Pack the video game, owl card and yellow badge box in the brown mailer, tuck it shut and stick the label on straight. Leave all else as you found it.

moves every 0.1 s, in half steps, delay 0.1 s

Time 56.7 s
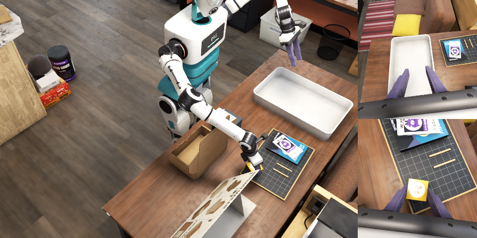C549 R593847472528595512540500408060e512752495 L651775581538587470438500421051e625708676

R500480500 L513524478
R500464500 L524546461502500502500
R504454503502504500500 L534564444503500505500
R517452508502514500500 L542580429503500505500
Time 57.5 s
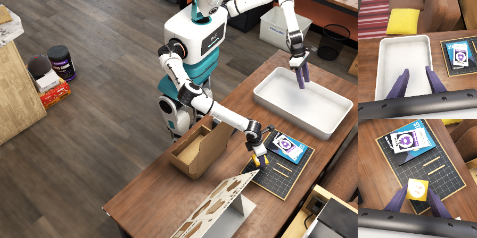C549 R600834476530595507521500402060e513744496 L664799560535590474439500421051e631719650

R582498548500568500500e570490534 L537572437
R582496548500570500500e579500541 L527550453500502500500
R580496548498570500500e582502552 L518530470
R580500550498570500500 L510512485
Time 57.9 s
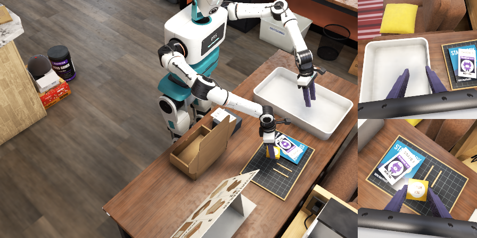C549 R617833486529595492471500404060e528742503 L672815546532592475438500421051e631733633

R576500547500568500500
R567506542500558498500
R552514532498546498500
R531522521498528498500e539544550 Le500498502
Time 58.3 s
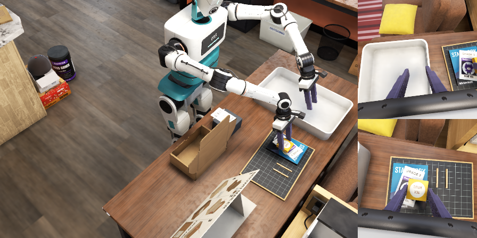C549 R634834496521595479430500429060e548746519 L674816544532591475438500421051e631735631

R515526510500514500500e518536527 L500500500
R506524503e509524511 Le500500498
R502516500500500500540
R500508500498500500540
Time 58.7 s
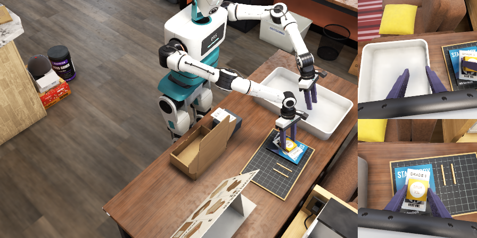C549 R638839499518595476420500440060e554754527 L674816544532591475438500421051e631735631

R500502500498500500540
R500500500500500500540
R500500500500500500526
hold
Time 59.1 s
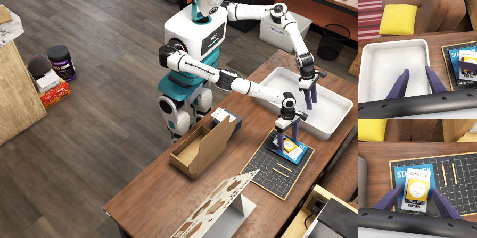C549 R638840499518595475420500440100e554755528 L674816544532591475438500421051e631735631

hold
hold
hold
hold
hold
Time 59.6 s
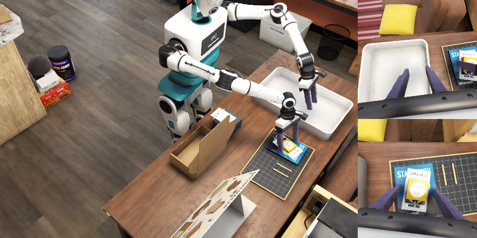C549 R638840499518595475420500440106e554755528 L674816544532591475438500421051e631735631

hold
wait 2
R500502500498506498500
R500504500497514495500
R502508500491526495500
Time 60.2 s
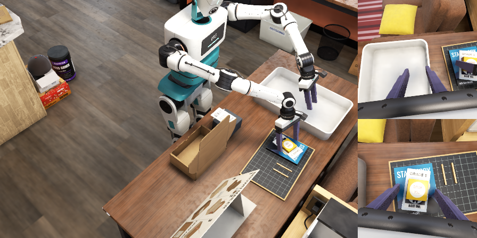C549 R638840499518594473417500444107e554755527 L674816544532591475438500421051e631735631

R502512502489532494500e511512522
R501514504491526495500e510516518
R500514500493518495500e507516511
R498512500496510499500
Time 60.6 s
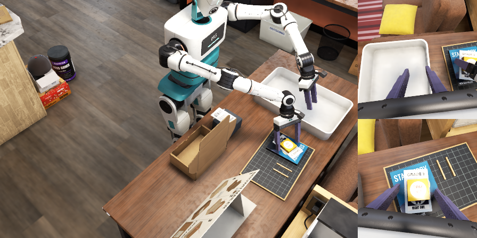C549 R638843499516592464408500460107e556757531 L674816544532591475438500421051e631735631

R500508502498502500500
R500508502500490500500
R500508502502478500500
R500508500502462500500
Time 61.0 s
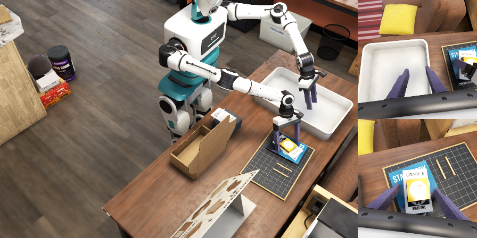C549 R638843499517591462409500458107e556757531 L674816544532591475438500421051e631735631

R500508500502448500500
R498508500502440500500
R498508500502436500500
R500508500500434500500
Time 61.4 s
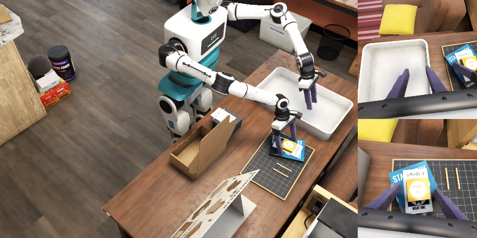C549 R638843499530591472431500427107e550753521 L674816544532591475438500421051e631735631

R498508502500434500500
R498508502502432502500
R498508500502432502500
R498508500500434500500
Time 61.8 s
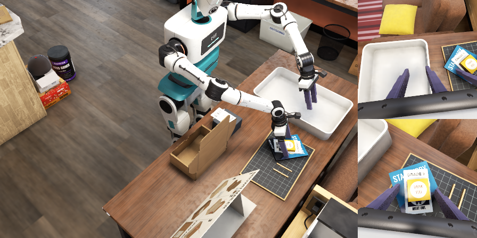C549 R639843499539591489474500403107e542755513 L674816544532591475438500421051e631735631

R498508502500436500500
R498508500500436502500
R498508500500440502500
R498508502500456500500
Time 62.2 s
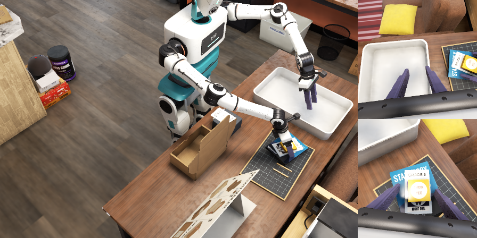C549 R638843499540591508520500402107e541762512 L674816544532591475438500421051e631735631

R500508502500472500500
R500500502500484500500
R498490500
R497474495500504500500
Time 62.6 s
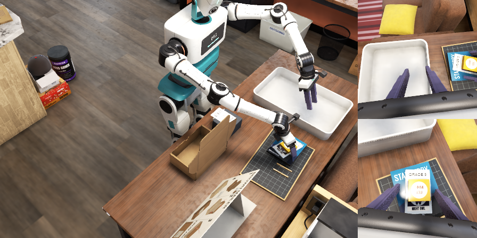C549 R638843499538591515538500407107e545766517 L674816544532591475438500421051e631735631

R491462489500514500460 L498500500
R481462477500530500460 L495504493
R470468468500546500460 L490514482500502500500
R460480456500562500460 L482526469500504500500
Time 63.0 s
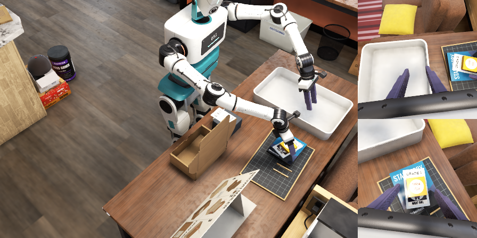C549 R635836496540591509522500402095e539760510 L673817543532591475438500422051e631735630

R451492449502574500466 L474534458500506500500
R445498444502582500500e463448479 L466546443500508500500
R445500444502582500500e479448491 L461552434500508500500
R450500451500572500500e490466497 L464548440500508500500
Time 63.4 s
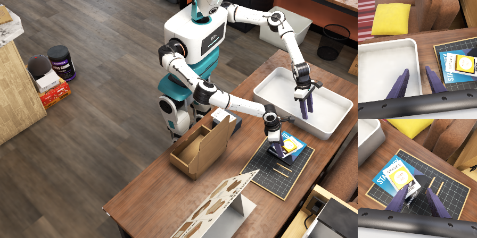C549 R624834484538591486467500406050e528750502 L667826533530592473434500425051e627741622

R459500460500560500500e496480499 L470538451500506500500
R469500474500542500500e500484502 L478528467498504500500
R480498483500526500500 L487518478498504498500
R491500493502512502500 L495508489
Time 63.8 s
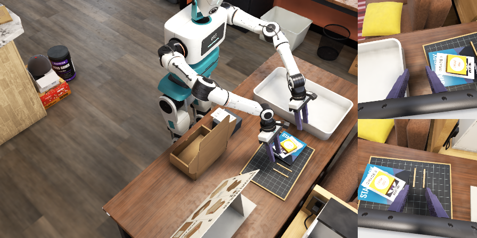C549 R616834477531591473433500426050e526744502 L661833523529592472431500428051e620750612

hold
hold
hold
hold
hold
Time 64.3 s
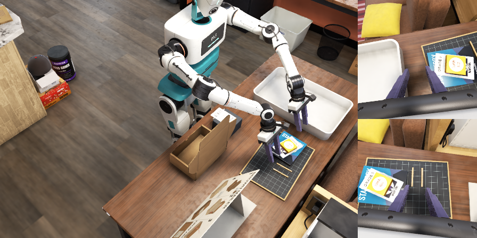C549 R616834476529592472431500428050e527743502 L660834522530591472431500428051e619751611

R500506500 L500508500
R502516498 L498516502500498500500
R503528496500498500500 L498528502500496500500
R503536496500496500500 L498536500
R502540498 L498542500500498500500
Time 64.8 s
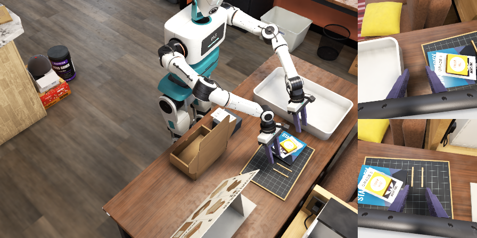C549 R616837476529592472431500427050e528745502 L660837523530591472432500427051e619753610

R502538500 L498538500
R504530503 L496530497
R505520507 L495520493
R507510507 L493510491
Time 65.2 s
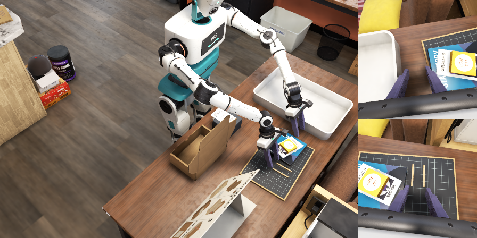C549 R617845476529592473432500427050e530750503 L660845522530591472432500426051e617759609

R507504509 L491502491
R505500507
R505500507 L495500495
hold
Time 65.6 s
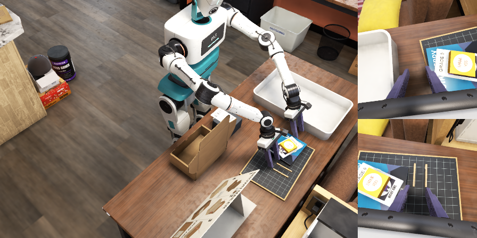C549 R618846477529592472432500427049e531751504 L659846521530591473432500426050e615760607

R505500507500498498500
hold
hold
R505496507 L493498495
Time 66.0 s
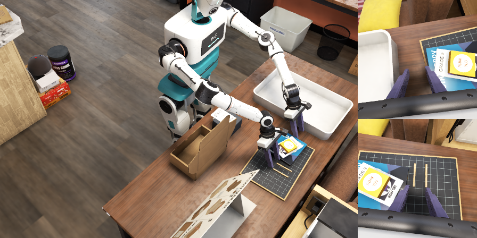C549 R618846477530591472432499427049e531751504 L659846521531591473433501426050e615760607

R505492507 L493492495
R505482507 L493482495
R505470507 L492472497
R503454506 L490456497498500502500
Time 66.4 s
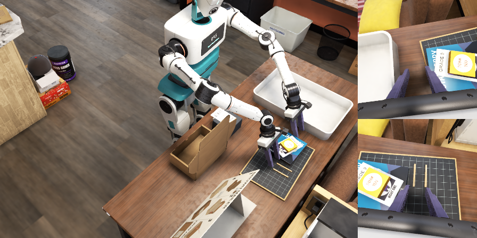C549 R618844477529591472432499427049e531750504 L659844521531591473433501426050e616759607

R499438506502496498500 L486440496
R495422505 L480422497500498502500
R493410505502494498500 L474410500500496502500
R491396505500494498500 L469398502498494502500
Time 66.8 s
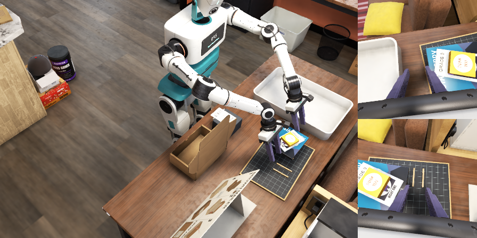C549 R616830477530591472433499426049e527743502 L656830522531591474434501425050e618750609

R489388505500492498500e466442495 L465390503498494502500
R487384506502492498500 L465386503499494504500
R487384506502492498500 L465384503499496504500
R487384506502492500500 L463386503500496502500e480432511
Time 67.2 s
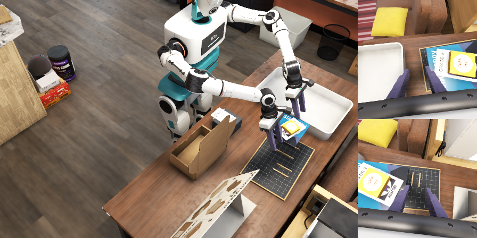C549 R613807476531591474437499423049e519732501 L651807523532591475438501422050e618734613

R487386506502492500500 L463386503498494502500
R481392505502490498500 L457392504498492502500
R477402507502488498500 L449402505498492502500
R471418506502486498500 L436420507500488502500
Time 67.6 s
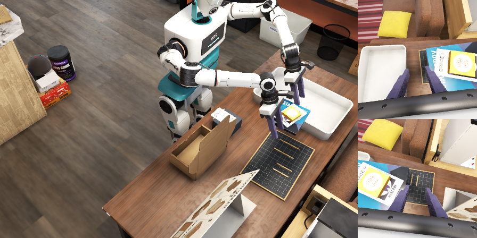C549 R608784476532591475442499419049e513723501 L643784525534591477443501418050e614721615

R463434507502482498500 L422436509500484502500
R454454508502478498500 L405456513498482502500
R446470509502476498500e437496489 L393470515498480502500
R444480510502474498500 L389480515498478502500
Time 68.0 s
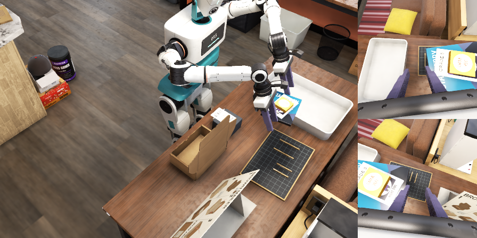C549 R599772476535591480452499412049e503720500 L627772529537591482454501411050e607711616

R446484513502474498500 L393486513498478502500
R454490512504478499500 L408490511497482504500
R464492511504482501500 L426492508497486504500
R478492511502486500500 L447494505498492502500
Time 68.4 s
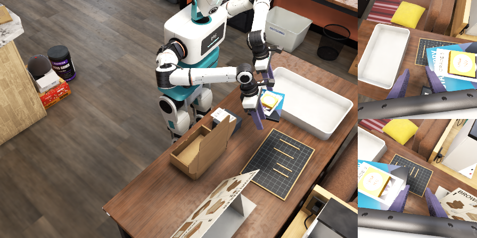C549 R587770476538591486467499406049e489722498 L607769533539591488468501405050e598704615

R486496510 L465496501498494502500
R495498509 L482498498
L493498495
hold
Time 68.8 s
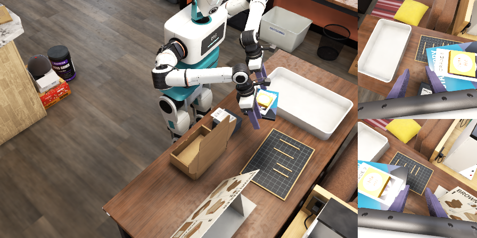C549 R584769476539591487470499404049e486723498 L601769534540591490473501404050e594703613

hold
R501498508502496498500
B500500499
R503498508 B499500496
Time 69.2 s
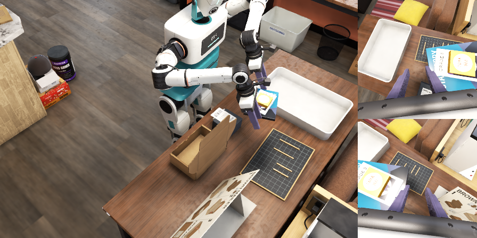C549 R584769476539591487471499404049e486723498 L601769534539591490472501404050e594703613

B499500493
B498500491
B498500489
B497500488
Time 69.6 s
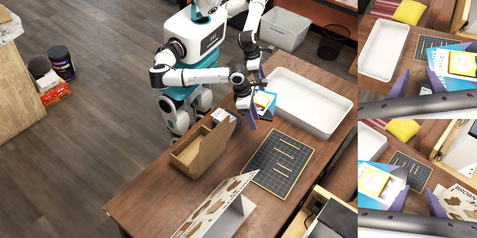C549 R580769475538591486469499405049e483723498 L599769533539591489470501405050e593703612

B497500486
B497500484
B497500483
B497500484
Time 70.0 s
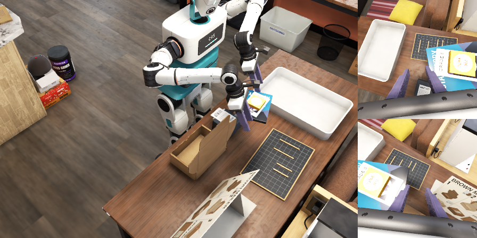C549 R572769473538591485465499406049e477723501 L593769530539591487466501406050e592703610

B497500484
B497500484
R503498508 B497500485
B497500486
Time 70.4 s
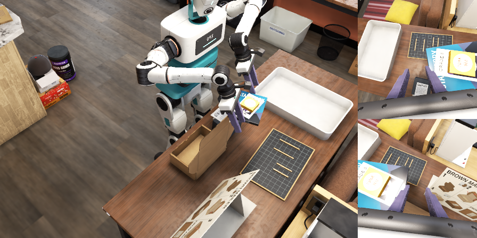C549 R564769471537591483460499408049e469723504 L588769527538591486461501408050e590703607

B498500488
B498500490
B499500493
B499500495
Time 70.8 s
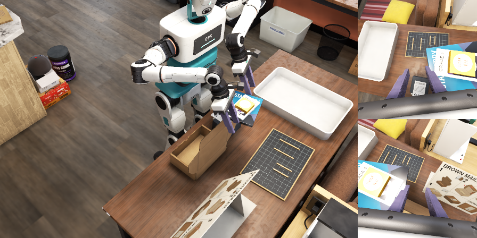C549 R558769470536591482457499410049e464723506 L584769525537591484458501409050e588703605

hold
B500500498
B500500497
B499500494
